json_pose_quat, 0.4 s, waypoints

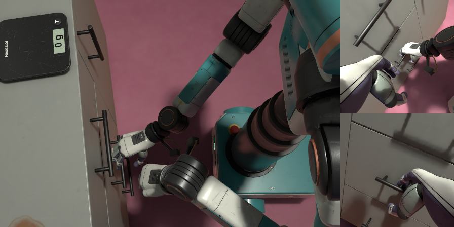R 443 84 424, 27 39 -88, 92 15 35, 41, tips 15 20 122, 21 77 123, 4 75 123, -12 76 120, -27 80 107. L 324 154 588, -26 4 -96, -95 18 27, 50, tips 15 -15 122, 21 -80 123, 4 -80 123, -12 -81 120, -28 -80 107. Camera 311 282 1497, 0 -32 -95, -100 1 0
{"right": {"position": [0.443, 0.084, 0.424], "rotation": [0.017, -0.604, -0.759, -0.244], "gripper": 0.041, "thumb": [0.015, 0.020, 0.122], "index": [0.021, 0.077, 0.123], "middle": [0.004, 0.075, 0.123], "ring": [-0.012, 0.076, 0.120], "little": [-0.027, 0.080, 0.107]}, "left": {"position": [0.324, 0.154, 0.588], "rotation": [0.090, 0.631, -0.764, -0.100], "gripper": 0.050, "thumb": [0.015, -0.015, 0.122], "index": [0.021, -0.080, 0.123], "middle": [0.004, -0.080, 0.123], "ring": [-0.012, -0.081, 0.120], "little": [-0.028, -0.080, 0.107]}}

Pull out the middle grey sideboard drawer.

{"right": {"position": [0.373, 0.074, 0.424], "rotation": [0.018, -0.616, -0.755, -0.223], "gripper": 0.040, "index": [0.021, 0.073, 0.123], "little": [-0.028, 0.075, 0.107]}, "left": {"position": [0.324, 0.153, 0.589], "gripper": 0.051, "thumb": [0.014, -0.015, 0.122], "ring": [-0.012, -0.080, 0.120], "little": [-0.028, -0.082, 0.107]}}
